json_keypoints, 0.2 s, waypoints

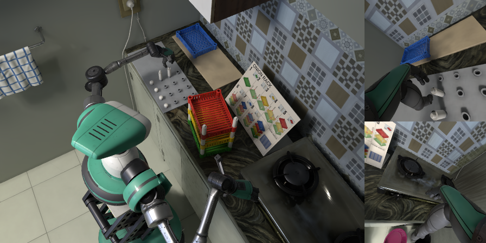R 341 -428 1143, 0 1 -100, 86 -51 0, 96, tips 15 -12 123, 21 106 124, 4 106 125, -13 107 122, -28 104 102. L 605 459 978, 0 1 -100, -96 -27 -1, 32, tips 15 -23 124, 23 -70 125, 6 -70 125, -10 -40 66, -22 -39 60. Base. Camera -124 -688 2438, 32 44 -84, 80 -60 -1
{"right": {"points": [340.3, -429.2, 1262.7, 290.9, -398.8, 1142.7, 390.8, -457.8, 1142.7], "thumb": [14.9, -12.0, 123.1], "index": [21.1, 105.7, 124.2], "middle": [4.0, 106.3, 125.3], "ring": [-12.5, 106.7, 121.6], "little": [-28.1, 104.4, 102.2]}, "left": {"points": [604.6, 458.4, 1097.9, 580.3, 452.0, 977.7, 630.0, 466.1, 978.0], "thumb": [14.6, -23.4, 123.8], "index": [23.5, -69.7, 125.0], "middle": [6.3, -70.3, 125.2], "ring": [-9.7, -39.9, 65.7], "little": [-21.5, -39.0, 59.6]}, "base": [0.0, 0.0, 0.000]}

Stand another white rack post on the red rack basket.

{"right": {"points": [340.2, -429.3, 1262.7, 290.9, -398.9, 1142.6, 390.7, -457.9, 1142.7]}, "left": {"points": [604.3, 458.4, 1089.0, 580.0, 452.0, 968.9, 629.6, 466.1, 969.2], "thumb": [14.7, -22.8, 123.8], "ring": [-9.7, -39.8, 65.6], "little": [-21.2, -39.1, 59.2]}, "base": [0.1, 0.0, 0.000]}
